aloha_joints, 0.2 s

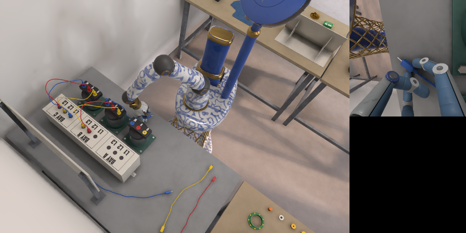R joints 43 37 -11 118 9 51 -6, 246 -235 19, -24 33 -91, 54 -74 -41, 29, tips 0 29 102, 17 9 147, -17 9 147. Torso joints 512. Base. Camera 963 143 1488, -47 -13 -87, -42 91 8
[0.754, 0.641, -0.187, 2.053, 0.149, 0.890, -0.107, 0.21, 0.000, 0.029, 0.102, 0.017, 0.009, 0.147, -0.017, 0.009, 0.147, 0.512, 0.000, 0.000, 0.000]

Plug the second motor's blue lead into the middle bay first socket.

[0.754, 0.643, -0.186, 2.054, 0.149, 0.889, -0.107, 0.06, 0.000, 0.029, 0.102, 0.010, 0.006, 0.144, -0.009, 0.006, 0.144, 0.512, 0.000, 0.000, 0.000]
